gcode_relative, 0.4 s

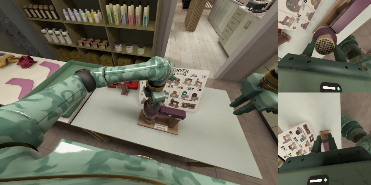R 358 -302 335, -1 1 -100, -100 2 1, 22. L 388 0 232, 1 -1 -100, -89 -45 0, 59. Base. Head 12 52. Camera 122 16 641, 60 13 -79, 21 -98 0

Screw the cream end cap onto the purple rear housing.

T2 G91 G1 X0.4 Y0.3 Z0.6 A-0.1 B-0.2 C-2.1 S48.4
